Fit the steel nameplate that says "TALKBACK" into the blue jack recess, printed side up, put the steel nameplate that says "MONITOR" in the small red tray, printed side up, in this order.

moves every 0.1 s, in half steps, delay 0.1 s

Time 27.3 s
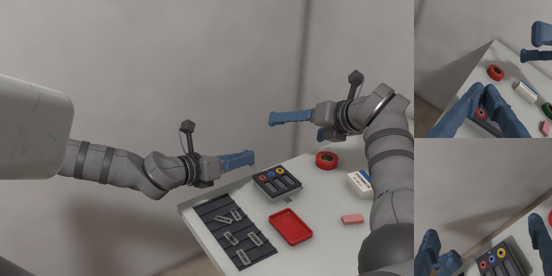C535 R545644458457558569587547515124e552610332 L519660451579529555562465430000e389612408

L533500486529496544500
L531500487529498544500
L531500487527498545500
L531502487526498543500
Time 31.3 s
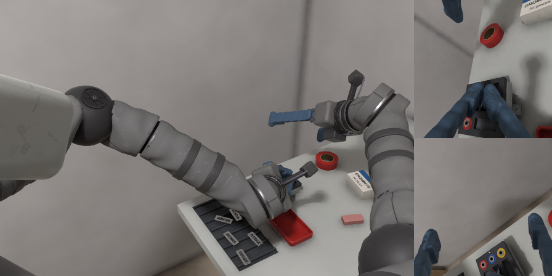C535 R545644458457558569587547515124e552610332 L539668443537548580531575441000e445593399

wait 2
L500502500500500500509
hold
L499500503
L497500503
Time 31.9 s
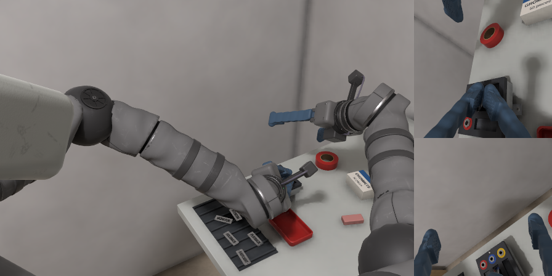C535 R545644458457558569587547515124e552610332 L539669443537547580531575441000e445593399

L497500503
L497500503
hold
hold
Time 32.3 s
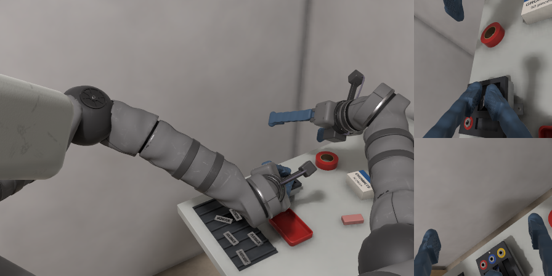C535 R545644458457558569587547515124e552610332 L539669444537548580531575441005e444593399

hold
L502494495
L505490491
L508492488
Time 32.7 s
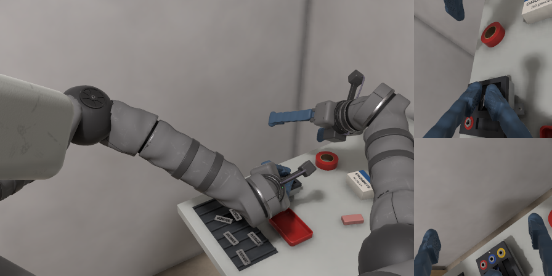C535 R545644458457558569587547515124e552610332 L539669444537548580531575441005e444593399

L508498488
L506504489
L502508490
hold
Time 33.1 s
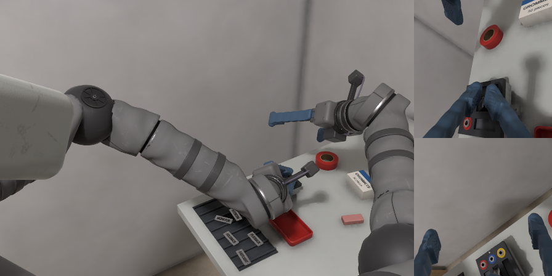C535 R545644458457558569587547515124e552610332 L540668442537548580531575441005e445593399

hold
hold
hold
hold
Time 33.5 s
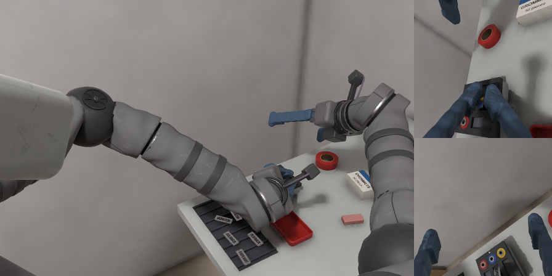C535 R545644458457558569587547515124e552610332 L540669441537548580531575441005e445593398

L501502497
L501504497
L502504495
L502502495
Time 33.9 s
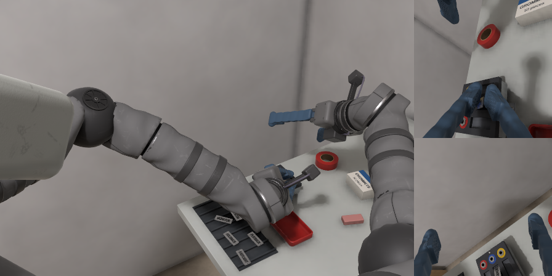C535 R545644458457558569587547515124e552610332 L540669441537548580531575441005e446593398

L503502492
L505500491
L505498491
L506496493
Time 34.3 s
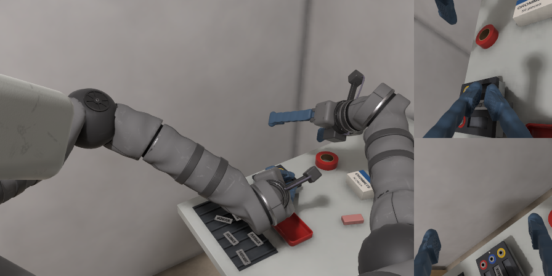C535 R545644458457558569587547515124e552610332 L541669440537547580531575441005e446594398

hold
hold
hold
hold
R500500500500500500460 L502488490
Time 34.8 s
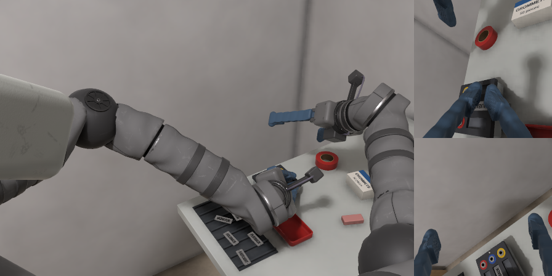C535 R545644458457558569587547515124e552610332 L541669439537548580531575441005e447594398

R500500500500500500460 L501474482
R500500500500500500460 L477456481500502500500
R500500500500500500460 L443448489500504500500
R500500500500500500460 L406454504500506500500e411442547
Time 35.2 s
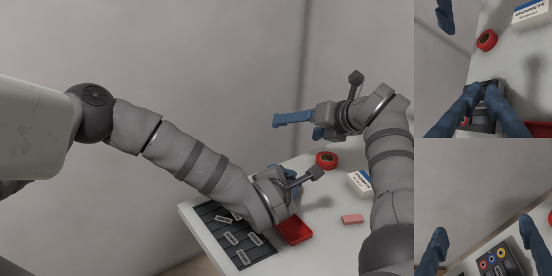C535 R545644458457558569587547515087e552610332 L540664437538548580531575441005e446592398

R497500499500500500460 L380466519500508500500
R490504491501496497463 L363478530500510500500
R478508483502492495500 L357486535500510500500e347476548
R458516467504486488500 L355486536500510500500e332490539
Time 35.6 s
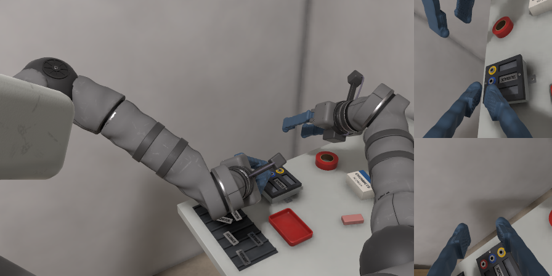C535 R544644457457558569588546516038e553612331 L519659441542547578528575440005e424582408

R437520452504482483500 L356486538500510500500e326496529
R420528438506476478500 L357478542500510500500e314504516
R407532428507472475500 L359472545500510500500e314496501
R403536423506470474500 L361464546500512500500e313498486
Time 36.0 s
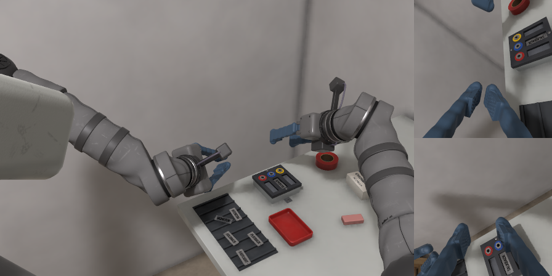C535 R535647451456561567590537525038e557617326 L499656446546548575525575438005e403582412

R401538422506468474500e521542457 L365458549500512500500e315496470
R401540422506468474500 L366456549500512500500
R401542422506468474500 L367454550500510500500e330496445
R403548423506468474500 L367452550500510500500e338500433
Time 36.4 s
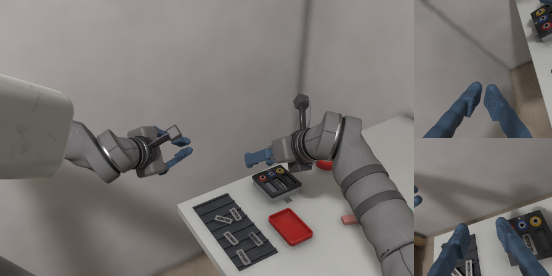C535 R520653439456565562589522541038e561624318 L478650454550548572521574437005e374581409

R409554425506470474500 L367452550500510500500
R416560433505470474500 L374452550502512499500
R426564442505472476500 L383456546502510499500
R445558456505478481500 L403464538500508500500
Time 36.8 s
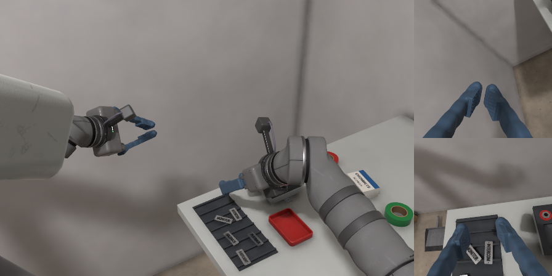C535 R505662428456569557583507555038e563629313 L457643463554548569517575436005e350580399

R461548468503484486500 L427472528500506500500
R480530482501490493500 L457484516
R490516491
hold
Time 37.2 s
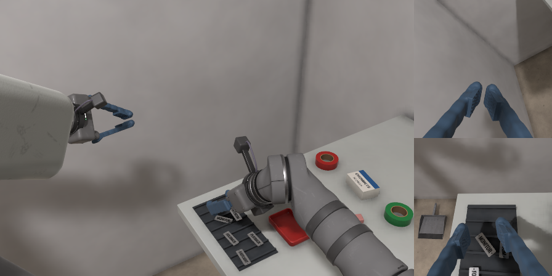C535 R499669423457572555579500562038e562631312 L446639467556548567515575435005e338580390

hold
hold
R497512499500502500486
R497524499500504500500
R497538499500506500500
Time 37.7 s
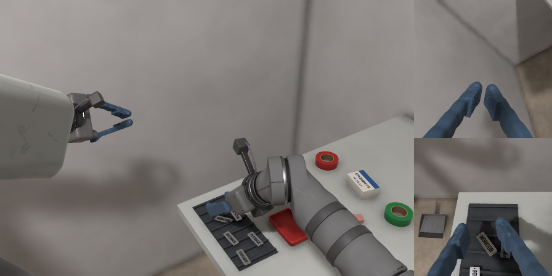C535 R499669423456572554578500562038e562632312 L446638467556548567515575435005e337580390

R500544500500506500500
R500540500
R500530500
hold
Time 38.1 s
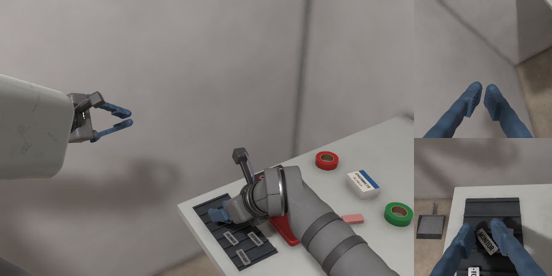C535 R498676423458572555580500560024e560635310 L446638467556548567515575435005e337580390

R500508500
hold
hold
R500502500500500500493
R500502500
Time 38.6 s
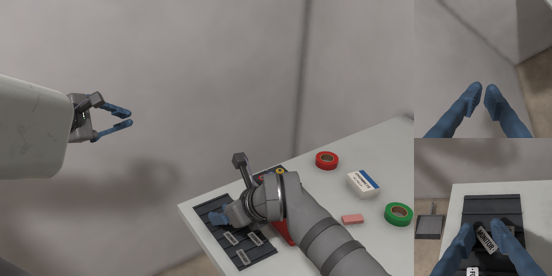C535 R498678423458572556580500560023e560636310 L446638467556548567515575435005e337580390

hold
hold
hold
hold
hold
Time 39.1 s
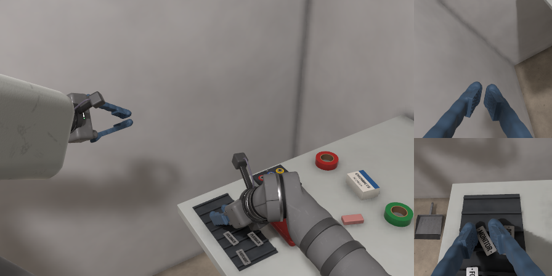C535 R498678423458572556580500560017e560636310 L446638467556548567515575435005e337580390

hold
R500502500500502500500
R500502500500514500500
R501502502500526500500
R503502501500538500500
R503502501500542500500
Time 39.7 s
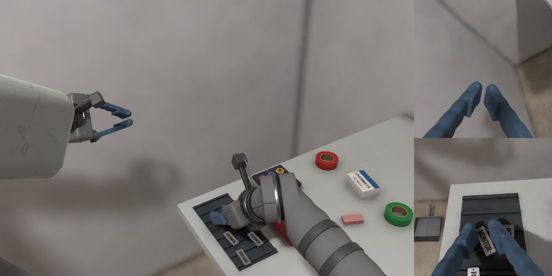C535 R499678423462572558583500555016e560637310 L446638467556548567515575435005e337580390

R503502503500542500500
R503502503500540500500
R502502504500530500500
R501502502500514500500
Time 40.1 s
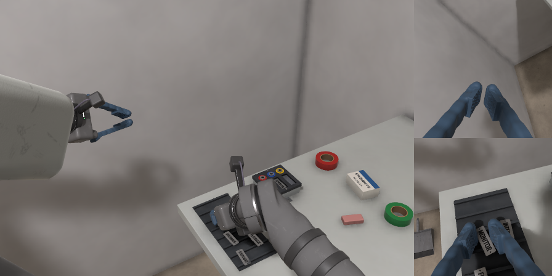C535 R499678423475572565593500536016e558640309 L446638467556548567515575435005e337580390

R498502501500492500500
R497502499500472500500
R497502499500458500500
R497502499500454500500
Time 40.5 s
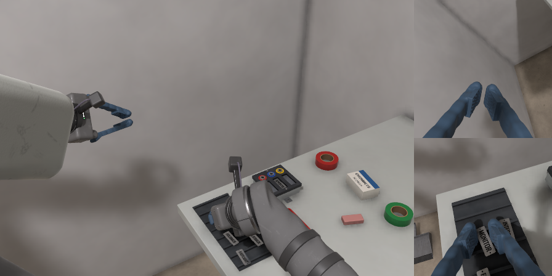C535 R499678423476572565594500535016e557640309 L446638467556548567515575435005e337580390

R497502499500466500500
R500502500500480500500
hold
hold
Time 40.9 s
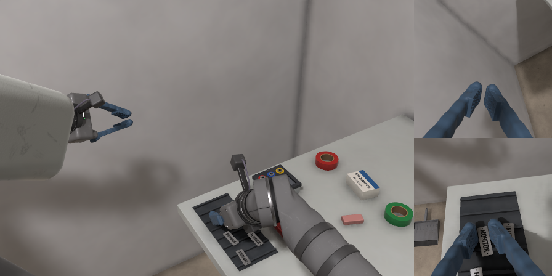C535 R498678422463572559585500553016e560637310 L446638467556548567515575435005e337580390

hold
hold
R501502502500494500500
R500502500500490500500
R500502500500490500500
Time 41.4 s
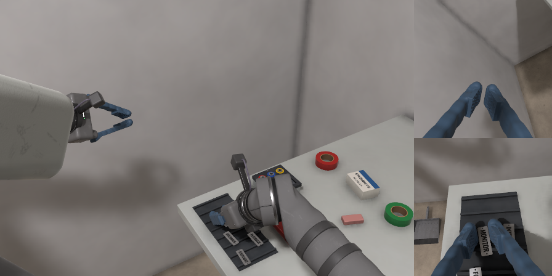C535 R498678422462572558584500554016e560636310 L446638467556548567515575435005e337580390

hold
hold
hold
hold
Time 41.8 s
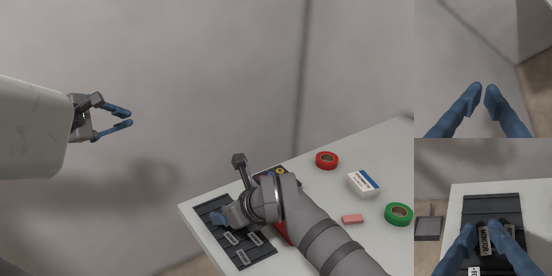C535 R498678422460572557582500558016e561636310 L446638467556548567515575435005e337580390

R501502502500500500496
hold
R501502502500500500496
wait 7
R501498502
R500494500
R500490500
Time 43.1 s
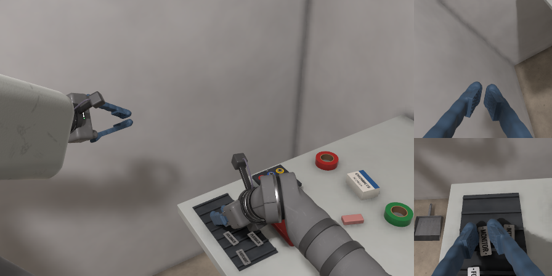C535 R498678422460572557582500558014e561635310 L446638467556548567515575435005e337580390

R500488500
R501490502
hold
hold
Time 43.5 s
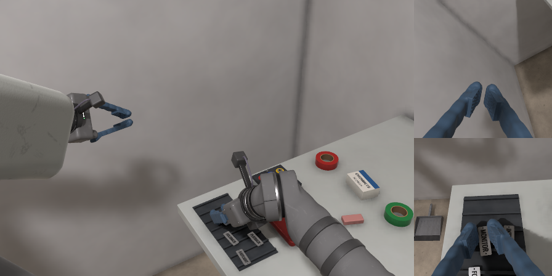C535 R498676422460572557582500558014e561635310 L446638467556548567515575435005e337580390

hold
hold
R510494498
R523486497497502499500
R547478494491506495500
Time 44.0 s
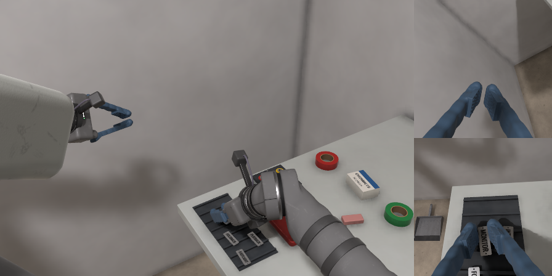C535 R499676422460572557582500558014e561635310 L446638467556548567515575435005e337580390

R569474489486510493500
R592478486483514490500
R606486484480516489500
R614494483478518488500
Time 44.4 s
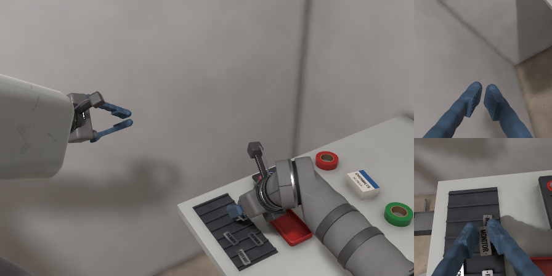C535 R510672421466577554585501553014e565629310 L446638467556548567515575435005e337580390

R616500482478518488500
R608502484479516487500
R595502484482514488500e517470495
R569506489488510492500
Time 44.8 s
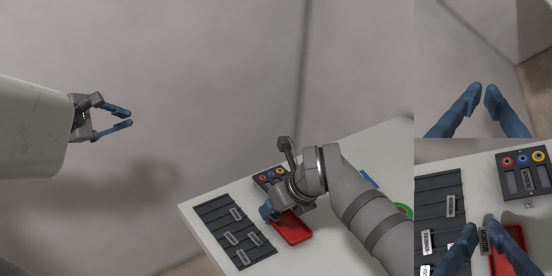C535 R528672418476585547589501545014e571622308 L446638467556548567515575435005e337580390

R546506492
R526508496497504497500
hold
hold
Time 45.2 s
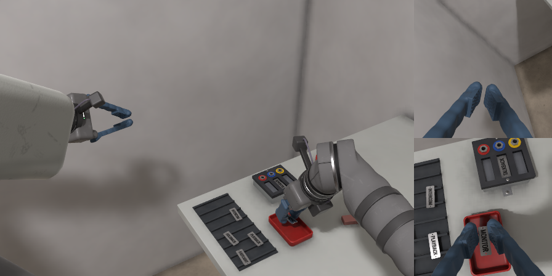C535 R535673416480587545591500542014e572620307 L446638467556548567515575435005e337580390

hold
hold
R499504498500498500500
R500510496500496500500
R500518496500494500500
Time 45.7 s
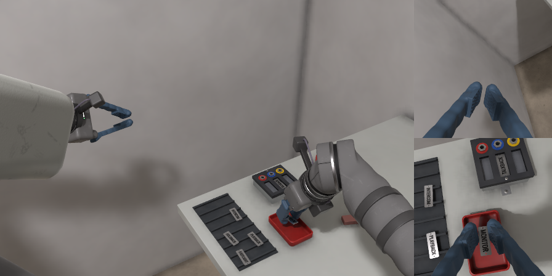C535 R535673416480587544591500542014e572620307 L446638467556548567515575435005e337580390

R500524496500494500500
R499522498500494500500
R499518498
hold
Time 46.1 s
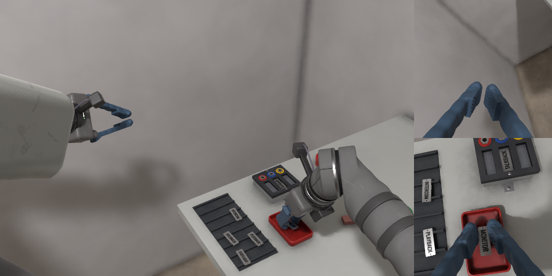C535 R535677416478587544589500545014e572622307 L446638467556548567515575435005e337580390

R500506500
hold
hold
hold
R500500500500500500504
